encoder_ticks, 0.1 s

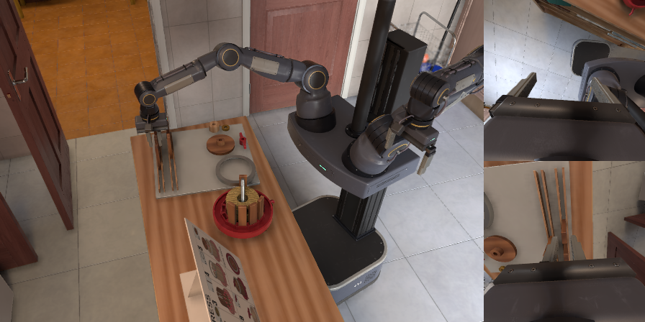R joints 13 63 6 36 -25 78 -76, 659 -351 142, 0 0 -100, 94 -34 0, 25. L joints -4 -33 -10 110 -25 100 -10, 180 359 404, 0 0 -100, 0 -100 0, 110. Torso joints 531. Base. Camera 1014 874 1233, -37 -62 -69, -85 52 0
2201,2767,2114,2461,1761,2931,1183,25,2006,1668,1939,3304,1759,3182,1940,110,531,0,0,2048

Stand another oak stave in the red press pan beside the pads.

2206,2778,2113,2470,1760,2911,1186,25,2006,1668,1939,3304,1759,3182,1940,110,531,0,0,2048
